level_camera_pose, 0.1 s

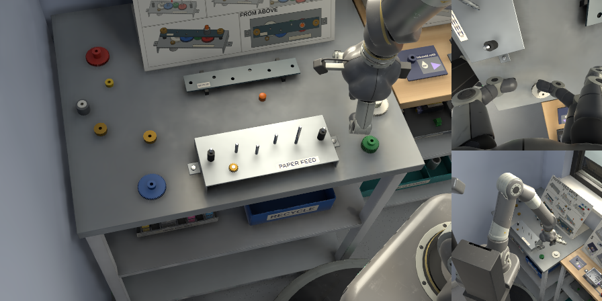R 285 951 628, 1 100 4, 6 -4 100, 34, tips 0 -29 158, 30 119 162, 0 27 160, -30 124 158. Base. Camera 1004, 3 87 49, 100 -4 0
R571738407501600504506496600034t500500500i500500500m500500500r500500500 B500500500

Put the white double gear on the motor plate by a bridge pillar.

R580739414500600504504496600034i500506495r500501499
